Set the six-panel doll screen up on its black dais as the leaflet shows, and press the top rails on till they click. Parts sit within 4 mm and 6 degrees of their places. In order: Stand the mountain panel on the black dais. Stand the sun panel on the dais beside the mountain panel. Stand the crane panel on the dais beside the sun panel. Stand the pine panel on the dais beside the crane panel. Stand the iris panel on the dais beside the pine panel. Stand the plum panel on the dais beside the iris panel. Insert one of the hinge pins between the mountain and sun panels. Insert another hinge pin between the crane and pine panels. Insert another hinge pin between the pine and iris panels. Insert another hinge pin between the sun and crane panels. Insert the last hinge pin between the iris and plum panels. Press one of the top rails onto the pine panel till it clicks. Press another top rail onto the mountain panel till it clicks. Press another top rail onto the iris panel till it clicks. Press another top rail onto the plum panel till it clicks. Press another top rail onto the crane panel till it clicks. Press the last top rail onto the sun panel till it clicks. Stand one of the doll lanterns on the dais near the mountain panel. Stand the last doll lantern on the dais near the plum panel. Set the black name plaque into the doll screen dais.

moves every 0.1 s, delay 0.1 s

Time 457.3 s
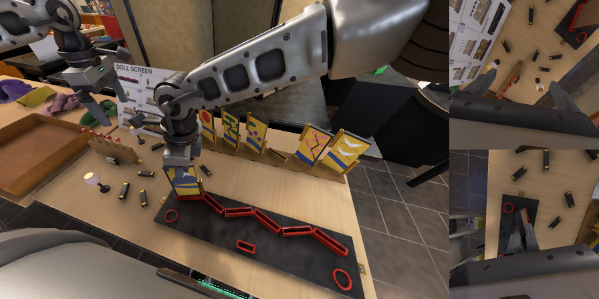C548 R471586306478598498493500600010e546503287 L422565345500600500507500400110e384519284 E516548

R500500500
hold
R500500500500500500515
hold
hold
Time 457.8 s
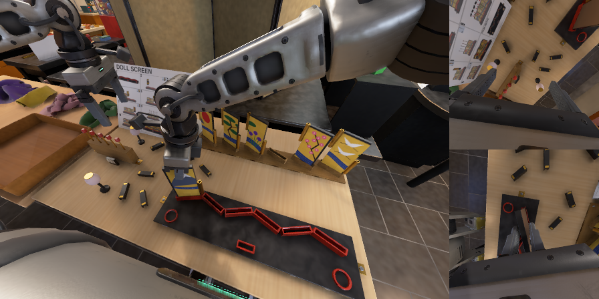C548 R471586306478598499493500600025e546503287 L422565345500600500507500400110e384519284 E516548

hold
R500498500
R500488500
R501476500
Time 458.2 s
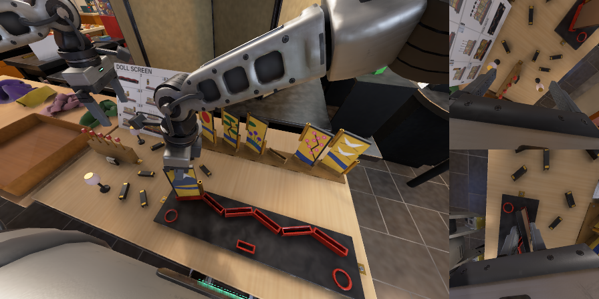C548 R471585306479598498493500600025e546503287 L422565345500600500507500400110e384519284 E516548

R504466500500501500500
R509461499500502499500
R523465497500504498500
R538473495500505498503
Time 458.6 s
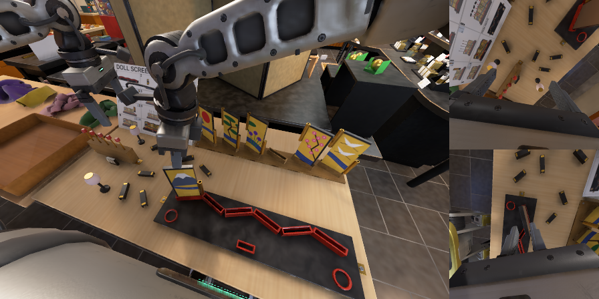C548 R474571306479598499495500600025e550496284 L422565345500600500507500400110e384519284 E516548

R548483494500506499500
R552492493500506498500e543483484
R554498493499506498500e542487482
R554500493499507498500
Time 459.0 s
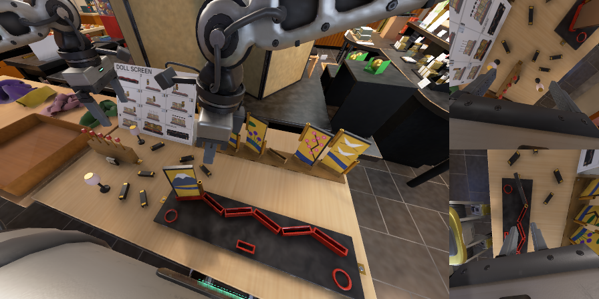C548 R498564303482598501505499600028e571487276 L422565345500600500507500400110e384519284 E516548

R554501494499507497500
R554500494500507497500
R554500493500507497500
R554501493499507497503e538500473 L501500500500500500495
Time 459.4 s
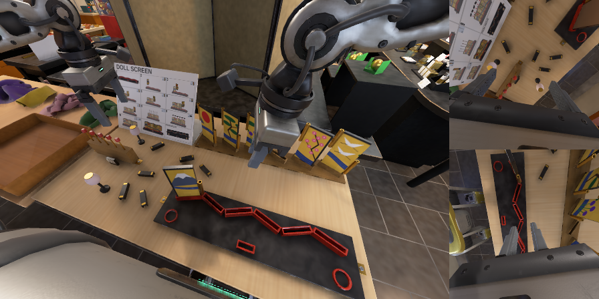C548 R522564300485599503516499599028e590486266 L422565345500600500507500400110e384519284 E516548

R554501494499507497500e536502471 L508500504500503500500
R554501493499507497500e535505469 L516501508500506500488
R554501493499507497500e533508468 L527502514500511500500
R554500493499507498500e531510466 L536502517500515500489
